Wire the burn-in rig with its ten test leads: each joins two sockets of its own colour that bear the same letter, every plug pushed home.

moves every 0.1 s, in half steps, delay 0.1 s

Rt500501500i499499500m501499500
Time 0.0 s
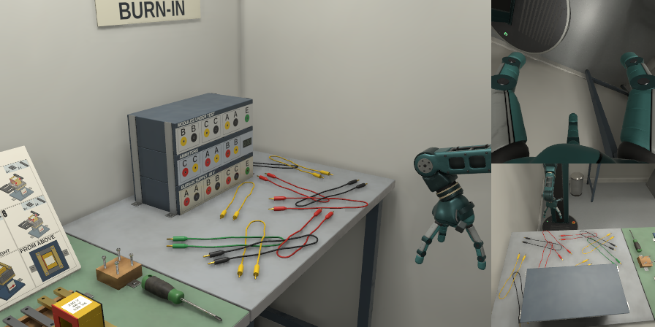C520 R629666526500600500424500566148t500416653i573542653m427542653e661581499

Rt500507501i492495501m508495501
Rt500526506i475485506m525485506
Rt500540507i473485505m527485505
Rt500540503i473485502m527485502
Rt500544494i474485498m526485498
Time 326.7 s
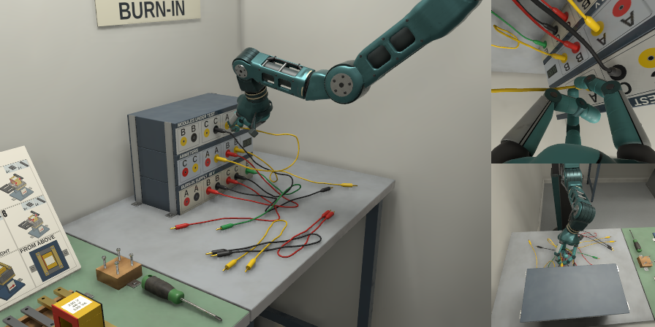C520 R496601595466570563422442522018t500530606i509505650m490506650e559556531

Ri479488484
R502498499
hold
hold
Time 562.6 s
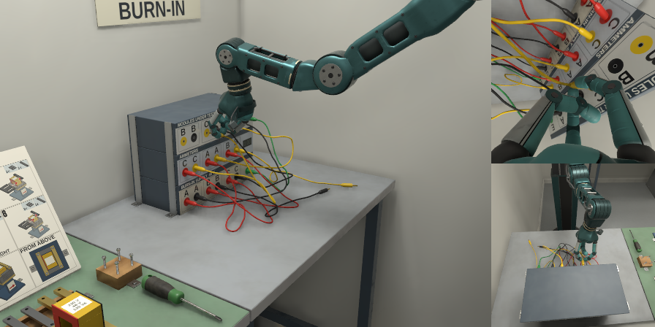C520 R484600574463582544426446540019t500530606i511506650m490506650e552550529

R494500501
R496500502
R498500501
hold
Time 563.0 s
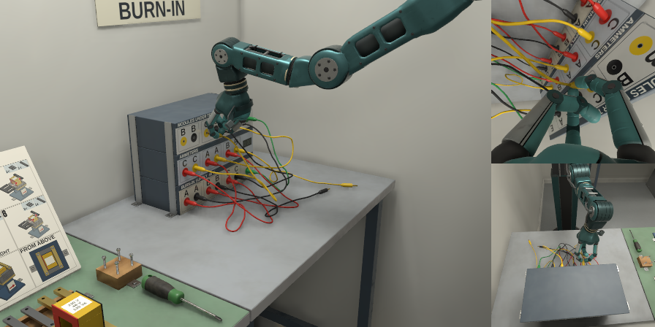C520 R483600574466584543425448542019t500530606i511506650m490506650e550547529

hold
R496498502
R496498504
R496498504
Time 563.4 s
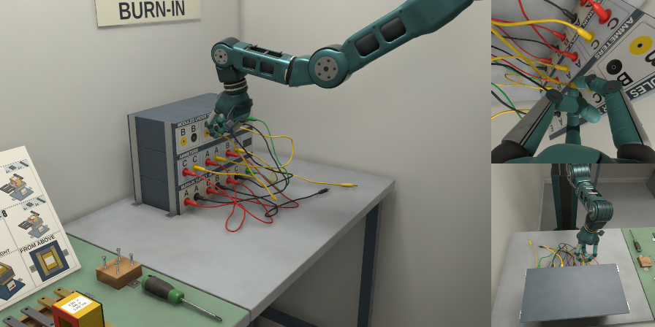C520 R483600575466583543425448542019t500530606i511506650m490506650e549547530

R496500504
hold
hold
hold
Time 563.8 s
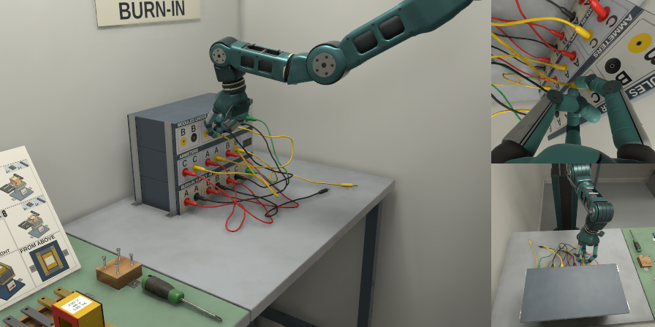C520 R482600575466584543425448542019t500529606i511506650m490506650e548545530

hold
R496500502
R493500504
R490500507
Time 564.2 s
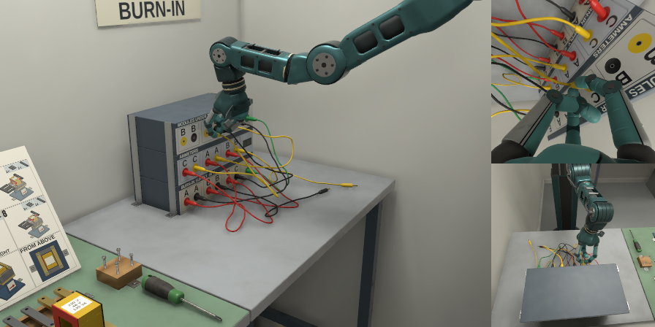C520 R482600576466584543425448542019t500530606i511506650m490506650e548545530

R488500508
hold
hold
hold
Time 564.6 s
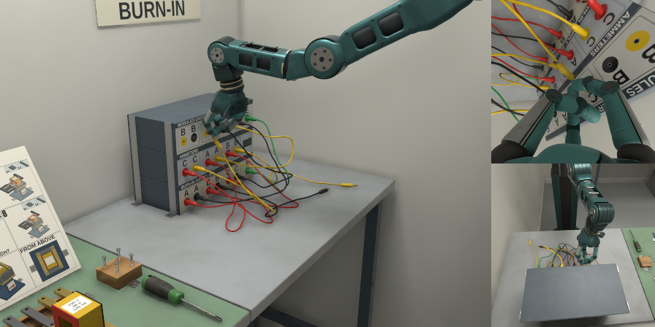C520 R480599576466583543426448542012t500530606i506503647m495503647e547542531

R500498500
hold
hold
hold
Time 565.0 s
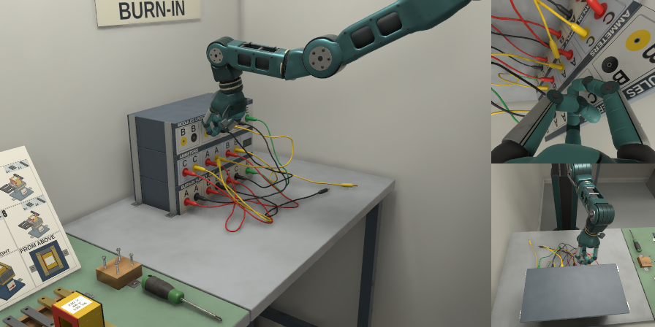C520 R480599577466583543426448542012t500530606i506503647m495503647e546541531

Ri491495496m509495496
Ri511507506m488507506
hold
hold
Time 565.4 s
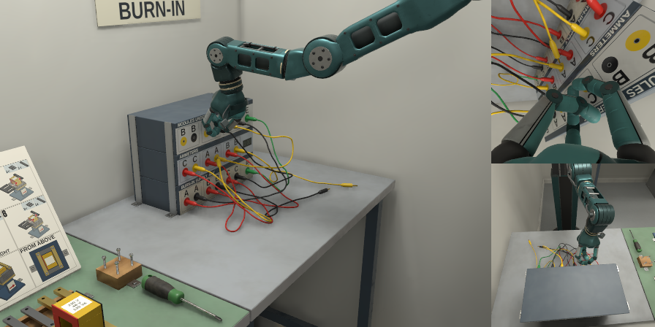C520 R480600577466583543425448542014t500530606i507504649m493504649e546542531

hold
Ri502501500
hold
hold
hold
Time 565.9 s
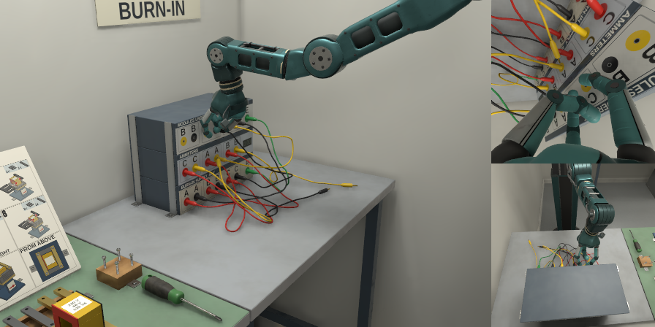C520 R480600577466583543425448542029t500530606i517510652m483510653e547542531

R506510495496512511500
R511520490495524521500
R513526487496528522500
R510526488497530521500
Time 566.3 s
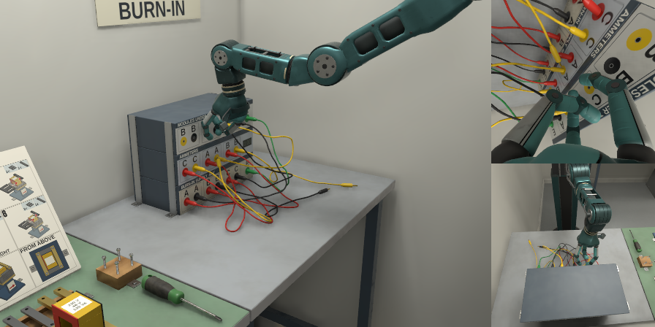C520 R481602576463582544434444549029t500530606i517510652m483510653e550547530

R505526488498532519500
R504526489502532517500
R502528490504532516500
R501528488505534515500
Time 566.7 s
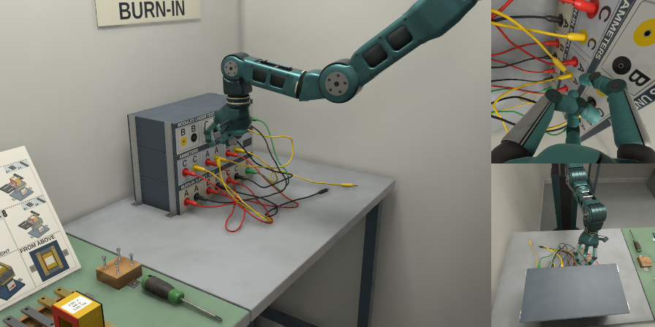C520 R483607573463577553456436563029t500530606i517510652m483510653e556556526

R499526489506534513500
R497528490505534511500
R496528491506534508500
R494524492507532505500
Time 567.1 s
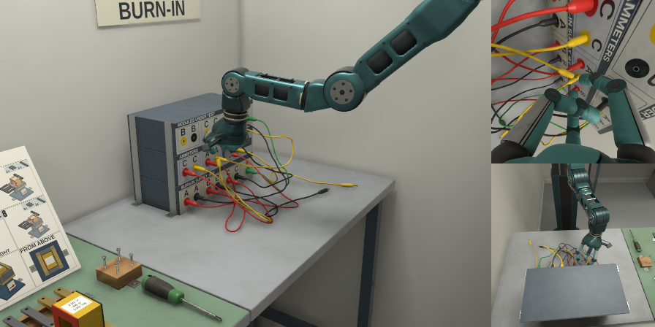C520 R483613571472571565480430568029t500530606i517510652m483510653e557558522

R495516494504520504500
hold
hold
hold
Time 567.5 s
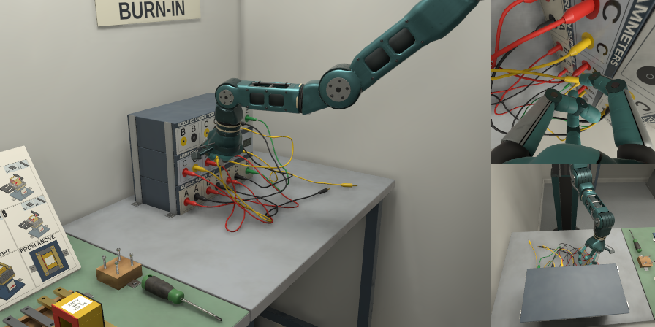C520 R482617570480568571493427568029t500530606i517510652m483510653e554557520

hold
hold
R499514503
R500524504497502499500
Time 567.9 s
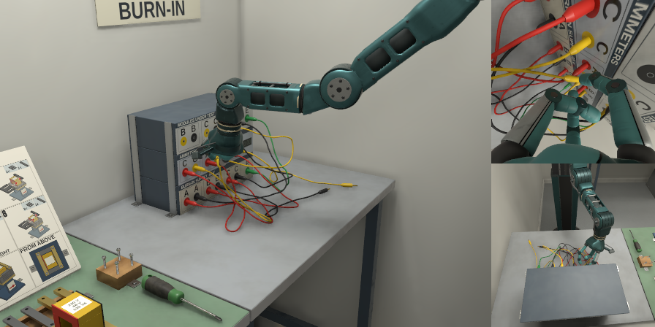C520 R482617571480568571493427568029t500529606i517510652m483510653e554557520

R499522503
R498514501
R500508500
R500504500
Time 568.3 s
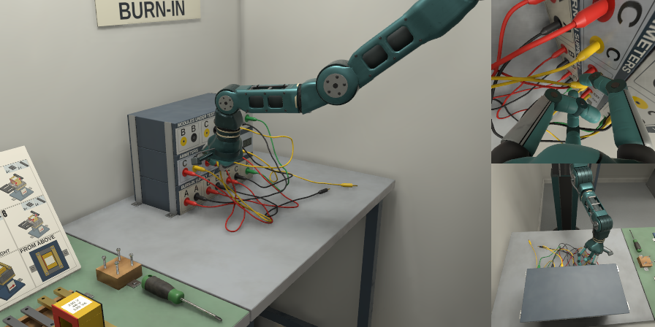C520 R482621571481569570493428569029t500530606i517510652m483510653e553554521

hold
R500500500
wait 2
Ri482489492m519489492
Ri478487486m522487486
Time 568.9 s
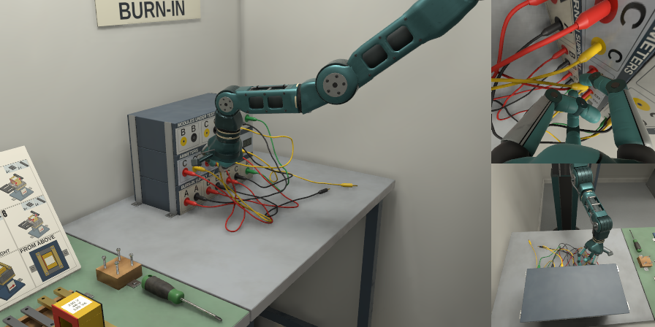C520 R482622571481569570493428569029t500530606i517510652m483510653e552554522

Ri479488485m521488485
Ri479488484m521488484
Ri479488484
hold
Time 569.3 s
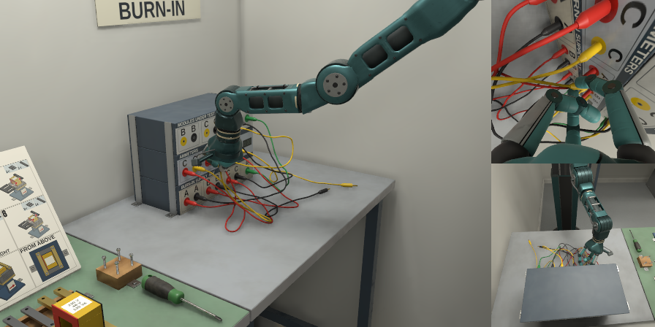C520 R482622571481569570493428569020t500530606i510506649m489506650e552554522

hold
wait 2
Ri501501496m502499495
Ri511506498m494503497
Ri511506498m489506498
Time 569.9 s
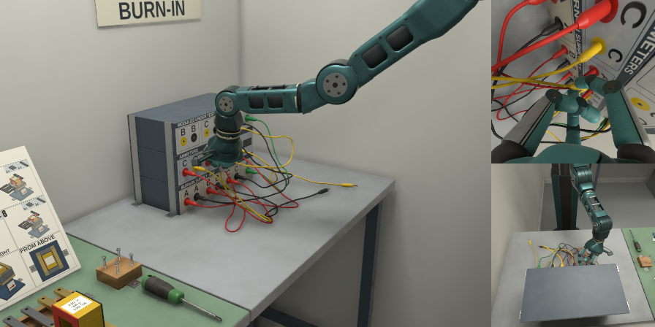C520 R482622571481569570493428569020t500530606i511506649m489507649e552554522

Ri512507498m487507499
Ri503502503m495503504
Ri497498504m502499504
Ri493496504m505497504
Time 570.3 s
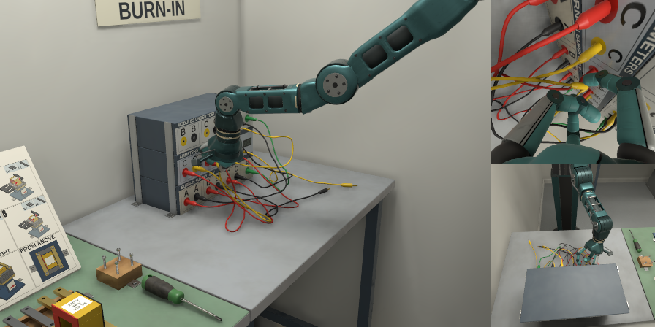C520 R482622571481569570493428569038t500530606i523513647m478513648e552554522

Ri495497503
hold
hold
hold
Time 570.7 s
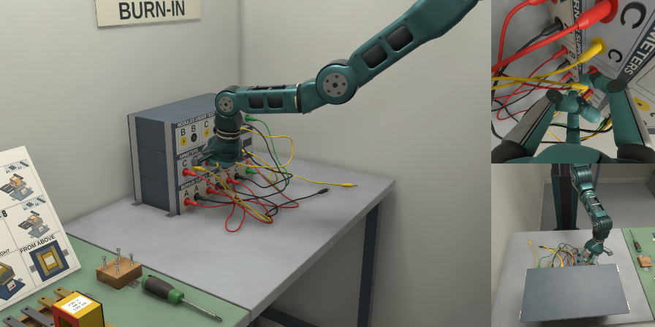C520 R482622571481569570493428569030t500530606i517510652m482510652e552554522

R500504500
R499506498
hold
hold
hold
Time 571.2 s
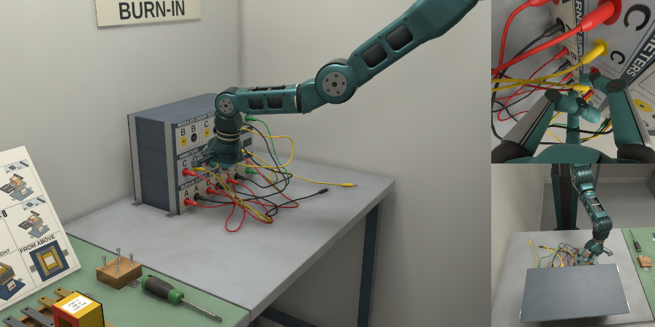C520 R482623571481569570493428569030t500530606i517510652m482510652e552554522

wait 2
Ri482489492m517490494
Ri478487486m522487486
Ri479488485m521488485
Ri479488484m521488485
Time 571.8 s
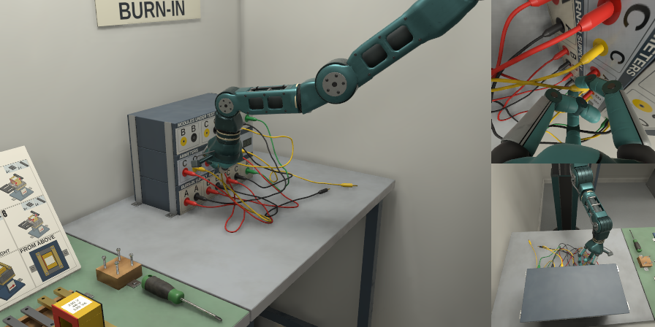C520 R482623571481569570493428569021t500530606i510506650m487507651e552554522

Ri479488484m521488485
hold
hold
hold
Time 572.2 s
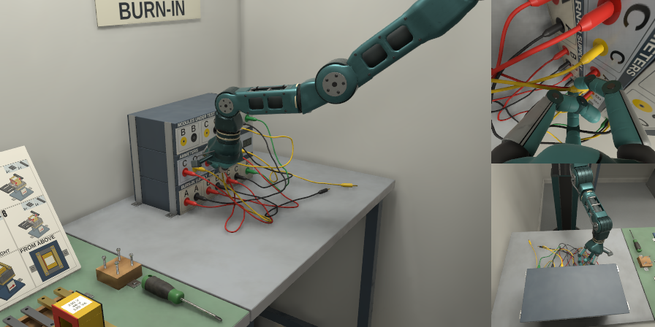C520 R482623571481569570493428569020t500529606i509505649m487507650e552554522

hold
R504476498499492498500
R507452496500484496500
R511452499498476492500
R513460500495472489500
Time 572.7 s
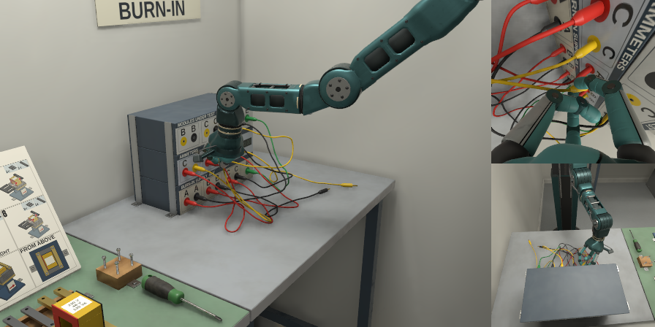C520 R482619571479569569490428569020t500530606i509505649m487507650e555557521

R512470501494472487500
R509476500496472487500
R508478503498472487500
R508478503500470487500
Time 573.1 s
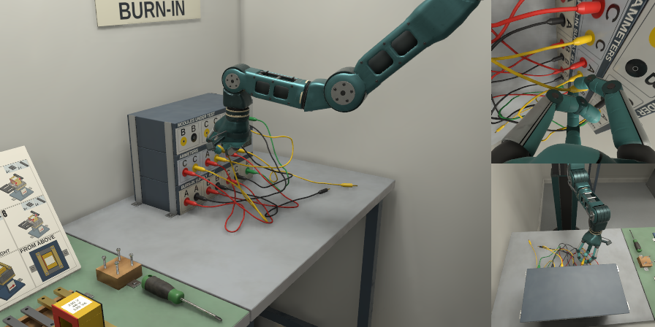C520 R485610570470574560467433566020t500529606i509505649m487507650e557559523

R506478504502470486500
R504476504503472487500
R504476507505472488500
R499478512507472487500
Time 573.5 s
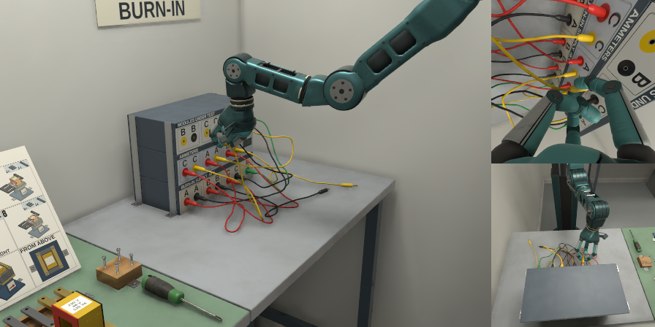C520 R486606571464577553447437556020t500530606i509505649m487507650e557558524

R488484517504478485500
R480488519499484485500
R484492513497492490500
hold
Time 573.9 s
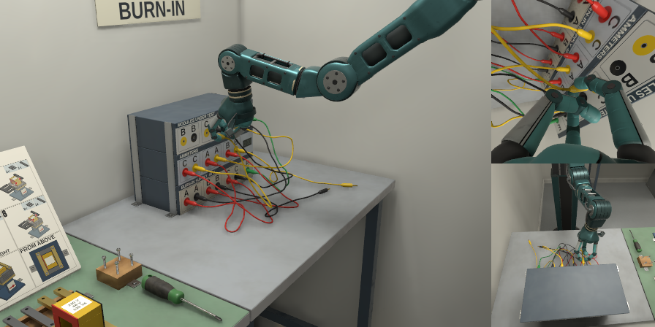C520 R484602574463580548431442544020t500530606i509505649m487507650e553552527

hold
R502498499
hold
hold
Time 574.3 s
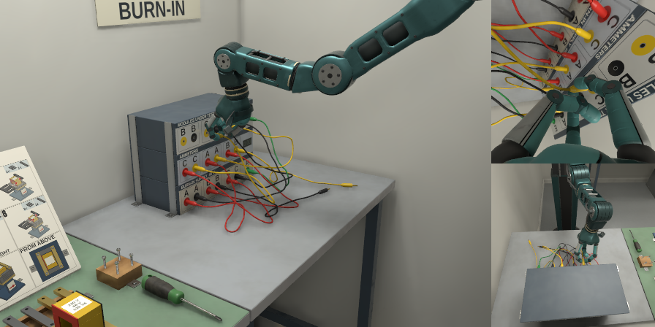C520 R483601574464581547430443544020t500530606i509505649m487507650e551550528

R496500502
R495500503
R497498504
R497498504
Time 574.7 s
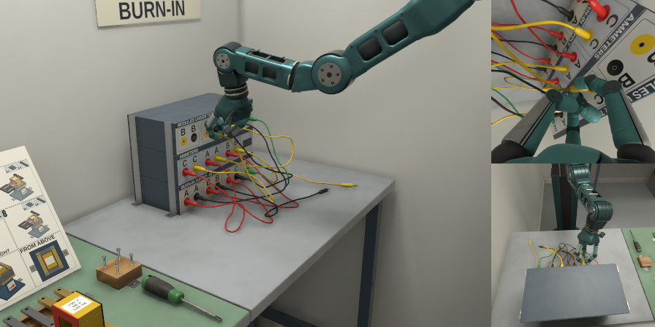C520 R482601575464580547430443544020t500530606i509505649m487507650e551550528

hold
hold
hold
hold
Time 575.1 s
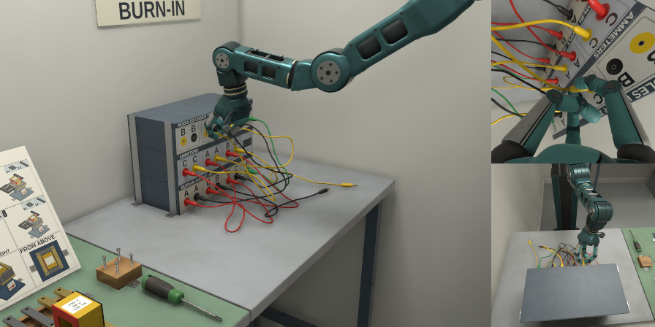C520 R482601575464581547430443544020t500529606i509505649m487507650e550549528

R498500501
R496502502
R495500503
R495500503
hold
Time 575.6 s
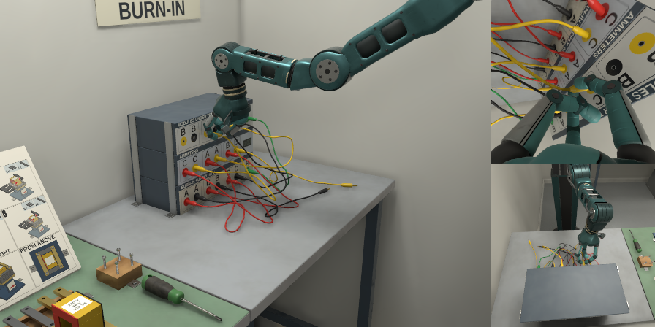C520 R482601575464580547430443544020t500530606i509505649m487507650e550548529

hold
hold
hold
hold
R496500502
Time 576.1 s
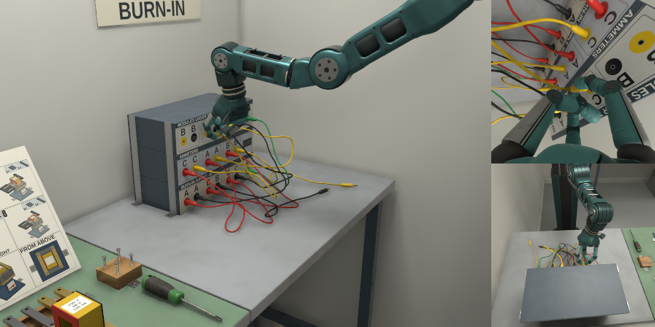C520 R481601576464580547430443544020t500529606i509505649m487507650e550547529

R493500504
R489500505
R487500506
hold
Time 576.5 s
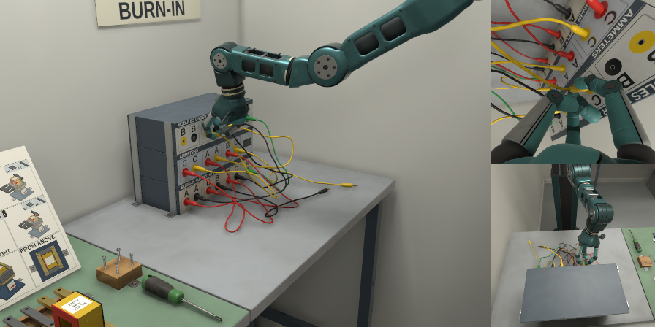C520 R481601576465581547430444544020t500530606i509505649m487507650e549546529

hold
hold
R490500507
R488498508
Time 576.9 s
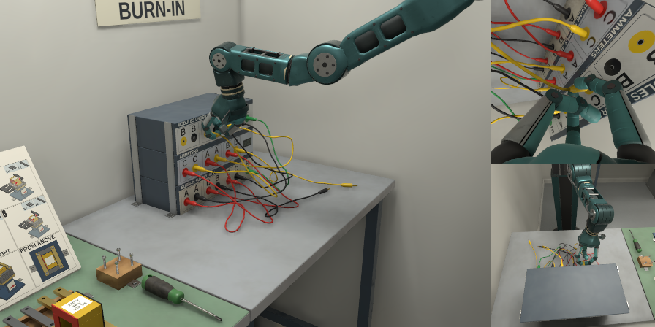C520 R480601576465581547430444544020t500530606i509505649m487507650e548545530

R487498509
R487500506
hold
hold
